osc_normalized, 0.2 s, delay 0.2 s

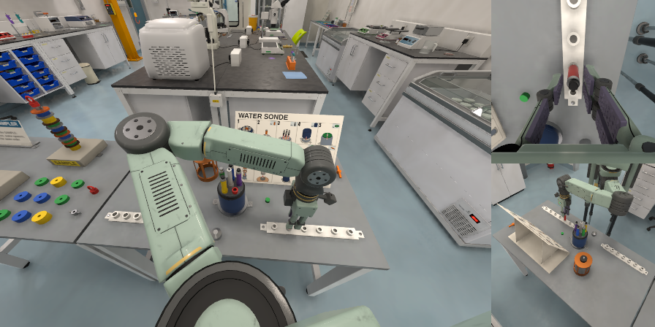R 437 -228 80, 0 0 -100, -95 31 0, 30. Base. Camera 235 -20 580, 68 -17 -71, -24 -97 0

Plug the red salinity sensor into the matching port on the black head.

[0.000, 0.000, 0.000, 0.000, 0.000, 0.000, 1.00, 0.000, 0.000, 0.000]
